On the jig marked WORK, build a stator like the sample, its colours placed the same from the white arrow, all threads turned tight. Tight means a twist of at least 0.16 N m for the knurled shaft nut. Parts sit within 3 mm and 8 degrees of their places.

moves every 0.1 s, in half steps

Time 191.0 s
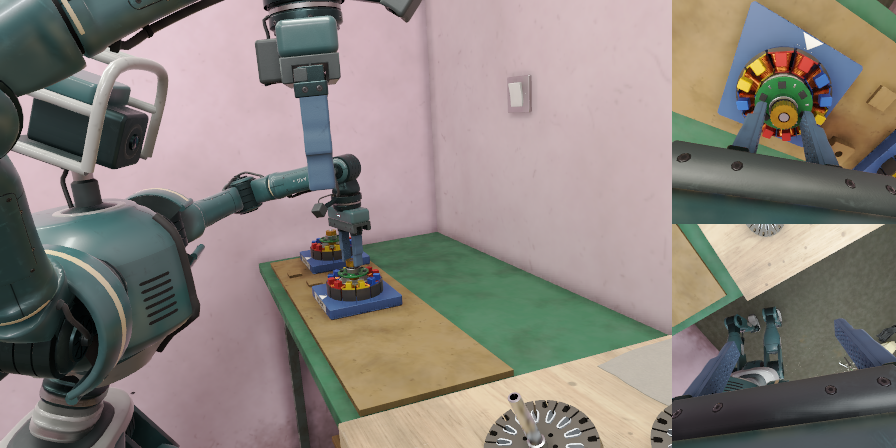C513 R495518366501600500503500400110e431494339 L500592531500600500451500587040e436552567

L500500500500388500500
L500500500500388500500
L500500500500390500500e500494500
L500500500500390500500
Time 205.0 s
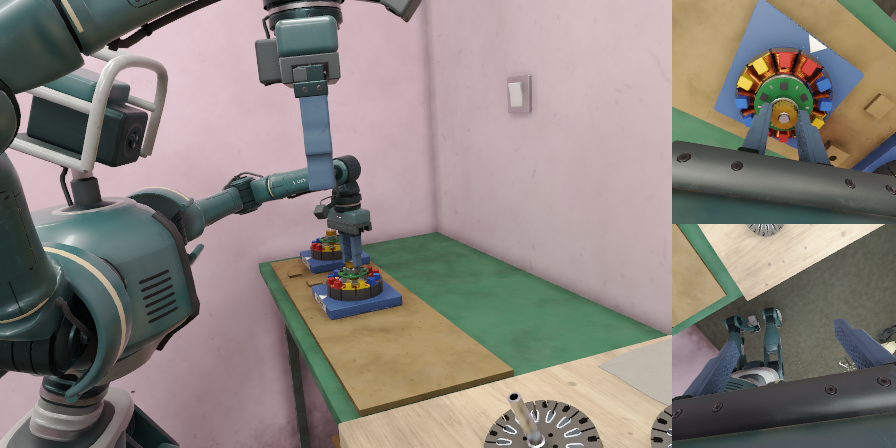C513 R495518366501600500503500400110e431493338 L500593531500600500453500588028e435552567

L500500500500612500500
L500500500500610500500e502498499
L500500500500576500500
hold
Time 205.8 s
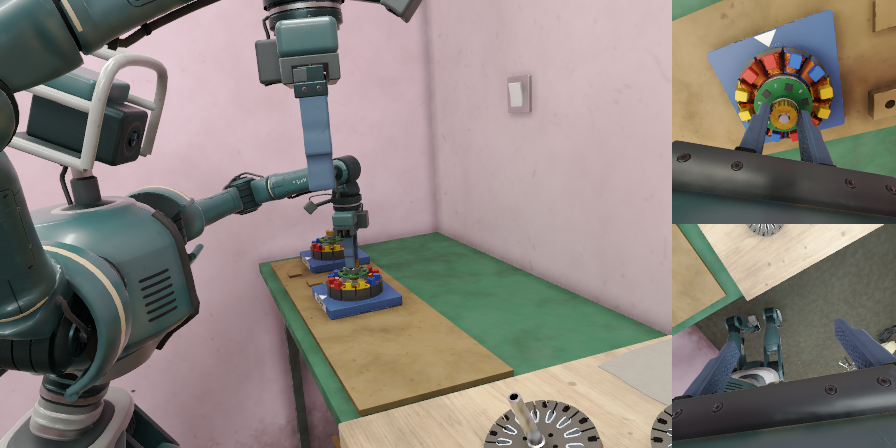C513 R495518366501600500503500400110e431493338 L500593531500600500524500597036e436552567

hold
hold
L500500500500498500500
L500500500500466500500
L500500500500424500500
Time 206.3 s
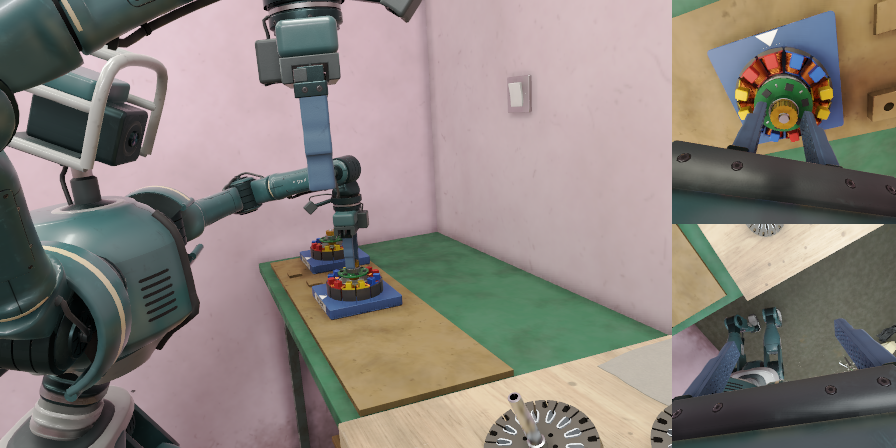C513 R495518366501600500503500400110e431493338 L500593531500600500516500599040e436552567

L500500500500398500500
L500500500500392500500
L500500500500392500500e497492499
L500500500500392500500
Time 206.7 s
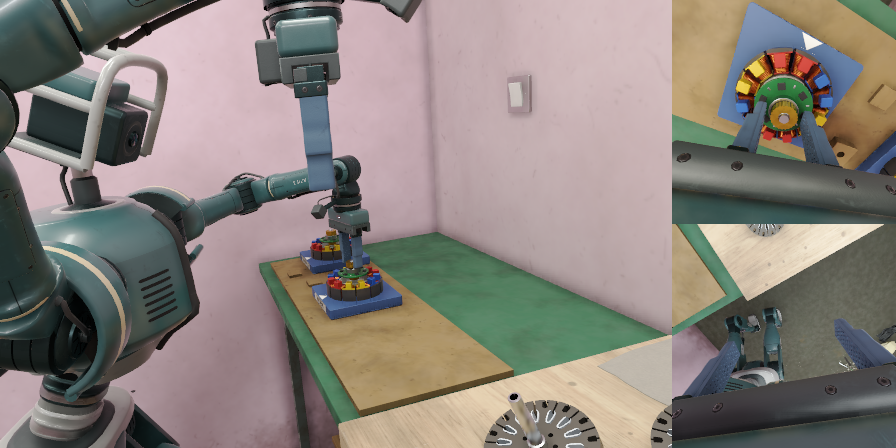C513 R495518366501600500503500400110e431493338 L500593531500600500444500583040e436552567

L500500500500392500500
L500500500500394500500
L500500500500394500500
L500500500500392500500
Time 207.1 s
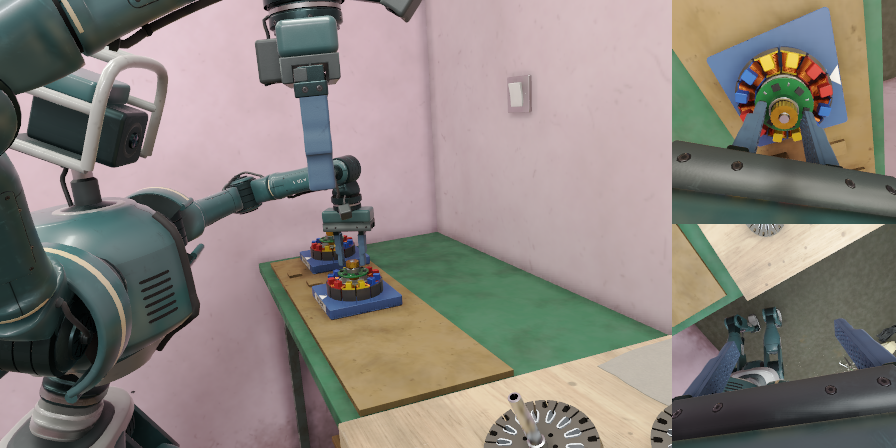C513 R495518366501600500503500400110e431493338 L500593531500600500402500520040e436552567

L500500500500392500500
L500500500500394500500
L500500500500392500500e500496500
L500500500500392500500
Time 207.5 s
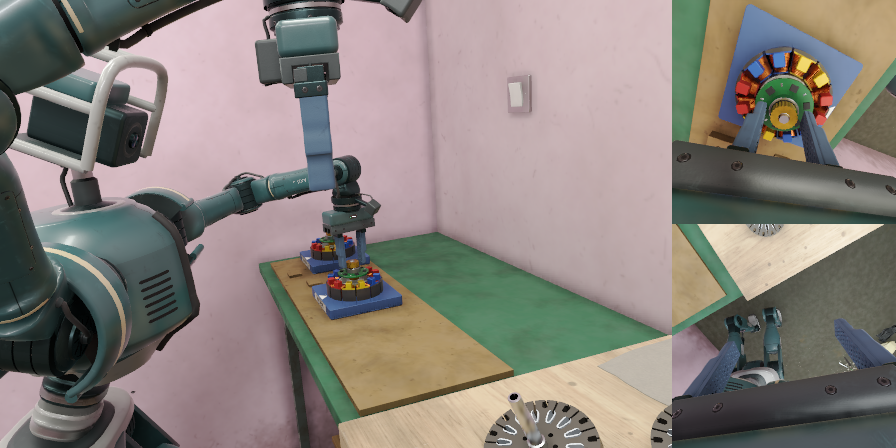C513 R495518366501600500503500400110e431493338 L500593531500600500416500446040e436552567

L500500500500392500500
L500500500500392500500
L500500500500392500500
L500500500500392500500e497492499
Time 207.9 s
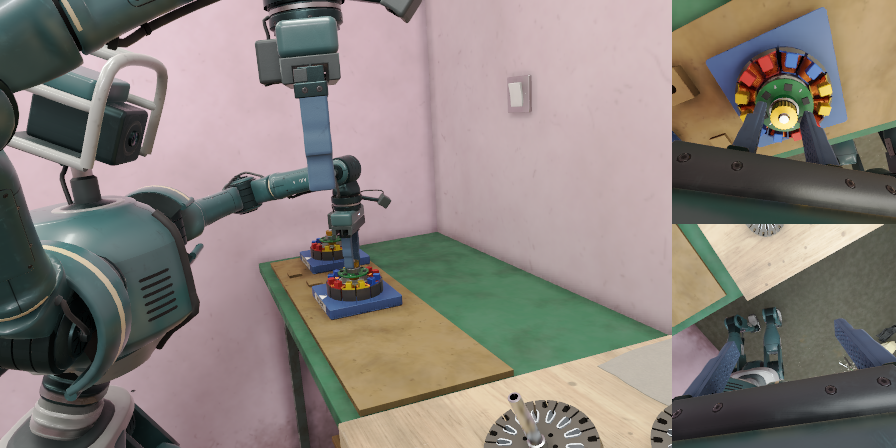C513 R495518366501600500503500400110e431493338 L500593531500600500478500402040e436552567

L500500500500392500500
L500500500500392500500
L500500500500392500500
L500500500500392500500
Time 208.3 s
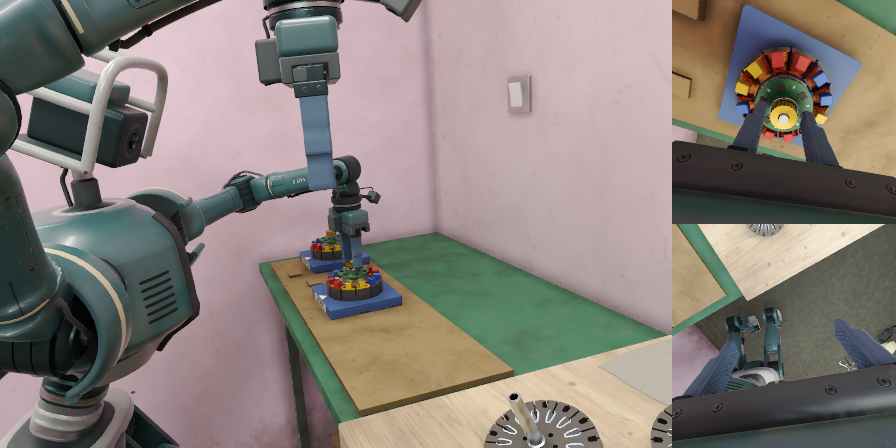C513 R495518366501600500503500400110e431494338 L500593531500600500544500410040e435551567

L500500500500392500500
L500500500501396502500
L500500500501428502500
L500500500500468500500
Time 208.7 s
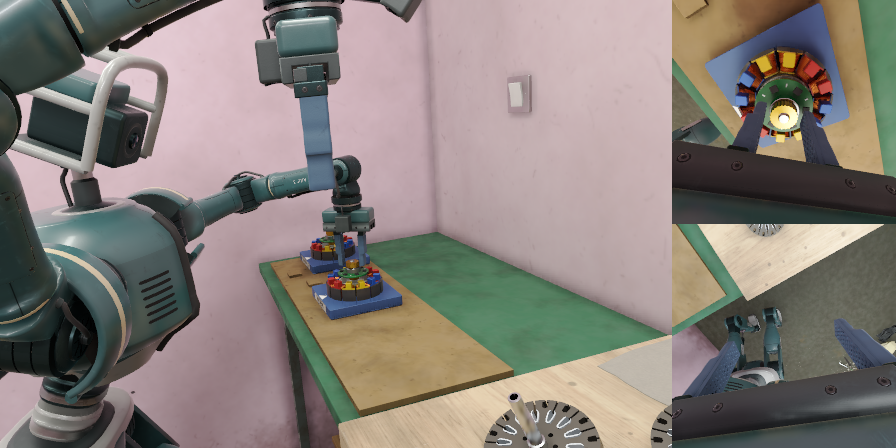C513 R495518366501600500503500400110e431494338 L500593531500600500594500467040e436551567

hold
hold
L500500500500500500460
hold
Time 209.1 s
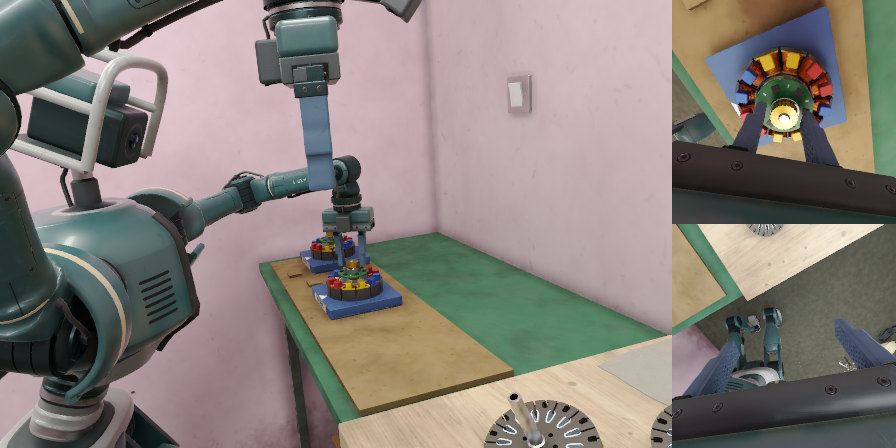C513 R495518366501600500503500400110e431494338 L500593531500600500596500470037e435552567

hold
hold
hold
hold
L500500500500504500500
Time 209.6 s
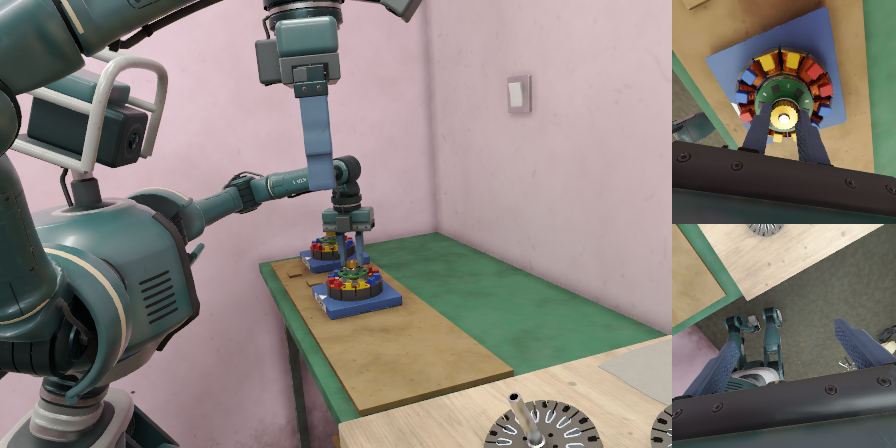C513 R495518366501600500503500400110e431494338 L500593531500600500595500470028e435552567

L500500500500534500500
L500500500500572500500e502496499
L500500500500596500500
L500500500500602500500
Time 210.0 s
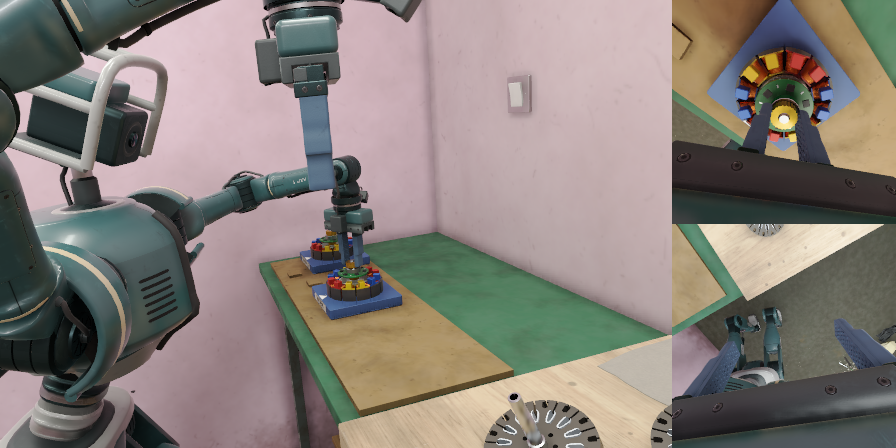C513 R495518366501600500503500400110e431493338 L500593531500600500574500433028e435551567

L500500500500604500500
L500500500500604500500
L500500500500602500500e500498500
L500500500500602500500
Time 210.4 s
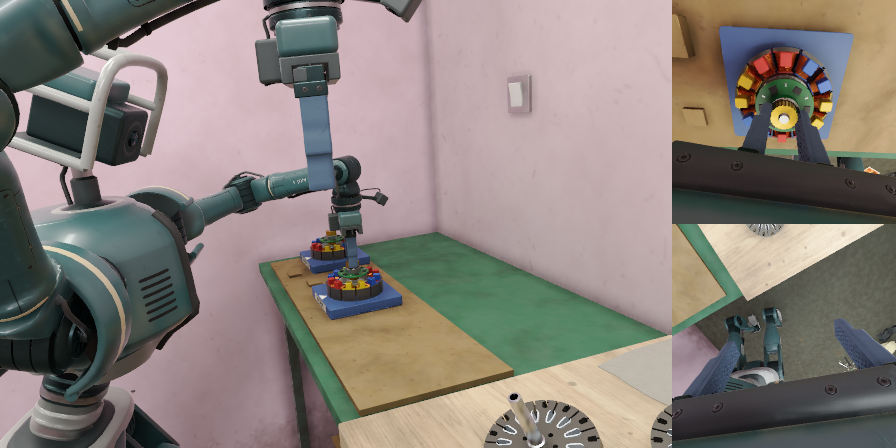C513 R495518366501600500503500400110e431493338 L500593531500600500510500400028e436552567

L500500500500602500500
L500500500500600500500
L500500500500570500500
L500500500500532500500
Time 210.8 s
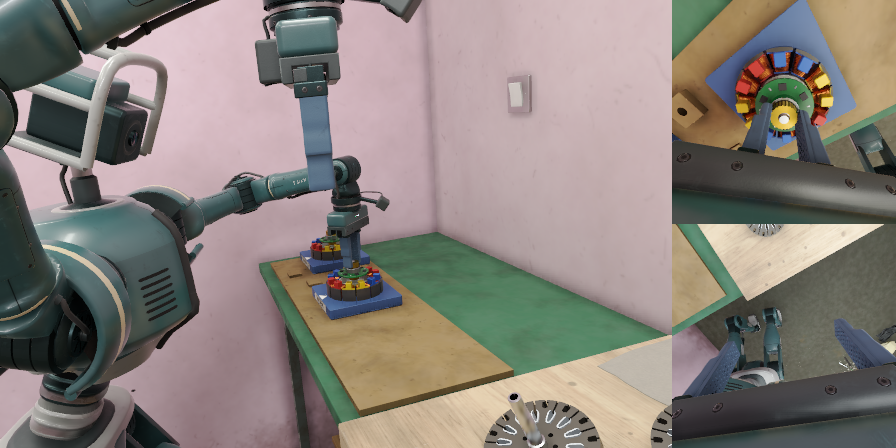C513 R495518366501600500503500400110e431493338 L500593531500600500445500416028e436552567

hold
hold
L500500500500514500500
L500500500500530500500
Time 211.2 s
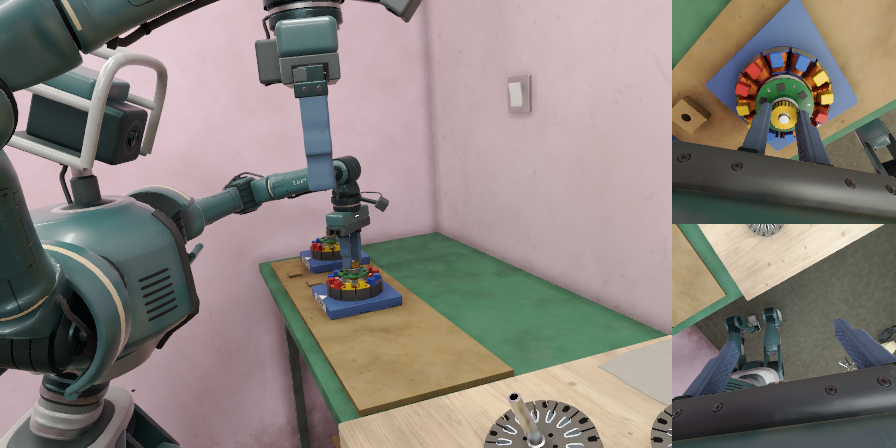C513 R495518366501600500503500400110e431493338 L500593531500600500439500421028e436552567

L500500500500538500500
L500500500500538500500
L500500500500538500500e497492499
L500500500500538500500
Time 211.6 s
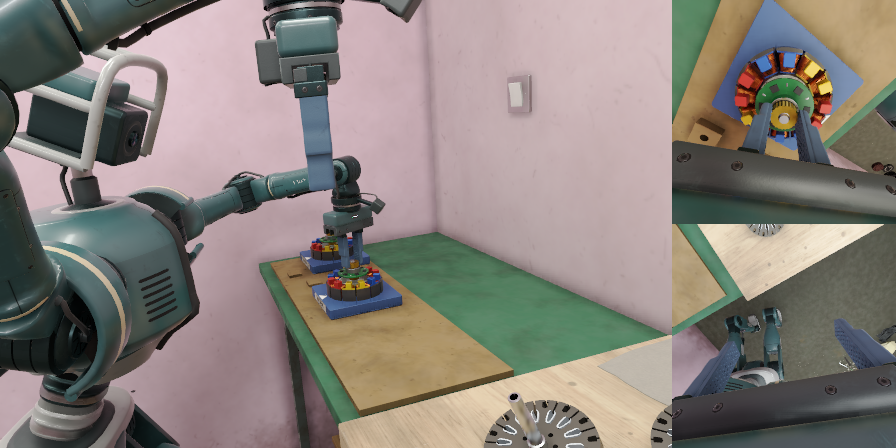C513 R495518366501600500503500400110e431493338 L500593531500600500420500441028e435552567

L500500500498538501500
L500500500498538501500
L500500500500538500500
L500500500500536500500
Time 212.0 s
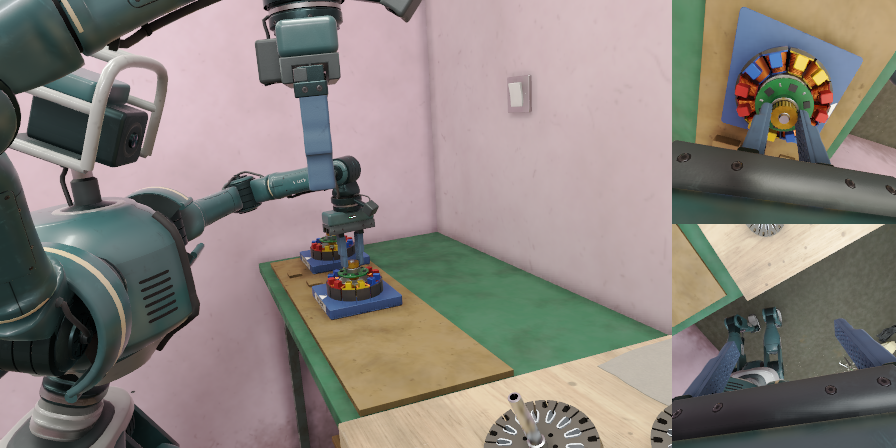C513 R495518366501600500503500400110e431493338 L500593531500600500408500461028e435551568

L500500500500492500500
hold
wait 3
L500502500
L500506500
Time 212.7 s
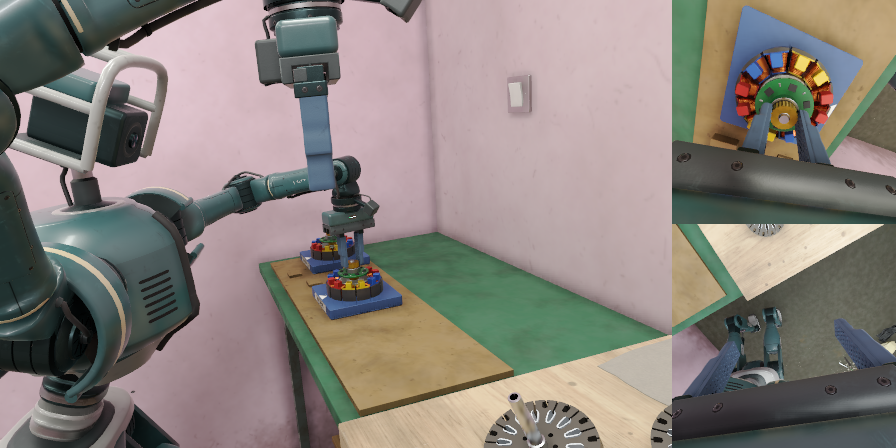C513 R495518366501600500503500400110e431493338 L500593531500600500409500459028e435552568

L500512500500500500500
L500516500500504500500
L500516500500510500500
L500516500500516500500
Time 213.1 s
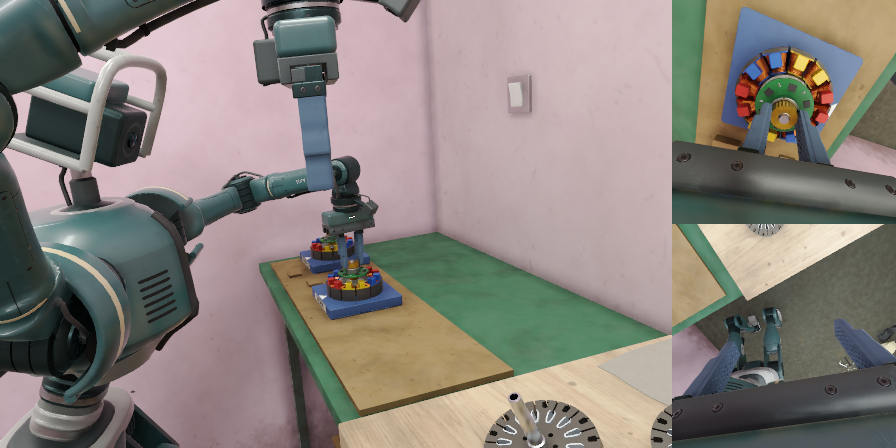C513 R495518366501600500503500400110e431493338 L500593531501600500408501462028e435552568

L500516500498518501500
L500516500498518501500
L500516500501520502500
L500516500501518502500
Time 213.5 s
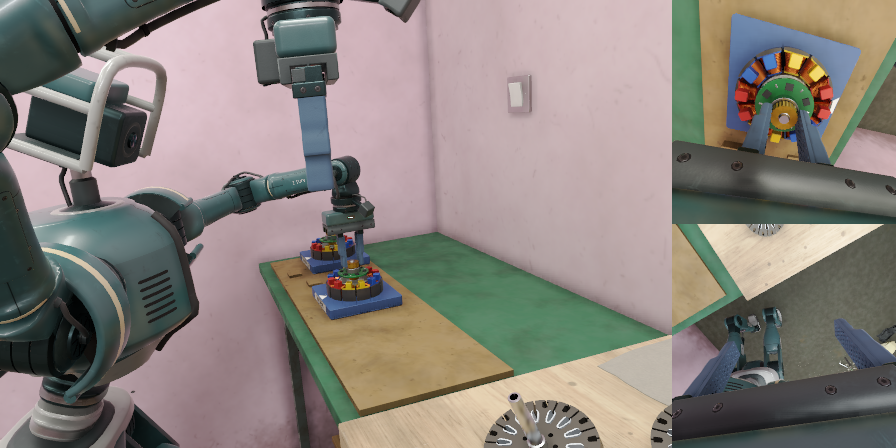C513 R495518366501600500503500400110e431493338 L500593531501600500404501473028e435552568

L500516500500514500500
hold
L500514500499506503500
hold
